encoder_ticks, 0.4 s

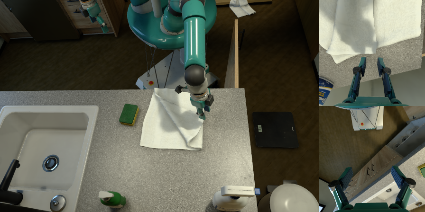R joints -42 36 77 -15 81 46, 434 59 1078, 0 0 -100, 0 100 0, 96. L joints 49 29 68 -24 64 66, 364 673 939, -5 16 -99, -95 -30 0, 30. Torso joints 516. Camera 701 983 1821, -22 -46 -86, -75 64 -15
1572,2459,2921,1878,2972,2571,96,2608,2381,2817,1780,2773,2795,30,516

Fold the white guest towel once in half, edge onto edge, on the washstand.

1572,2458,2922,1878,2971,2571,96,2609,2394,2869,1776,2719,2832,30,516
